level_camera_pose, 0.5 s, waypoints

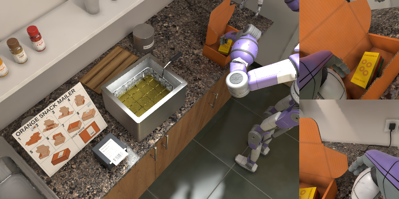R 569 1151 1390, -40 80 -45, -75 0 66, 88, tips 15 -5 124, 21 99 125, 4 98 125, -13 99 122. L 438 1201 1146, 0 100 0, 51 0 -86, 77, tips 15 -1 125, 21 -93 125, 4 -93 125, -12 -93 122. Base. Camera 2234, 0 83 55, 100 1 0
R642788598460580455425500566088t500500500i500500500m500500500r500500500 L610800537500600500551500414077t500500500i500500500m500500500r500500500 B500500500

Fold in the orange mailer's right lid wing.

R629794600460580455425500566088t500500499m500501501 L600804548493600496548500412077i500500501m500499500r500499500
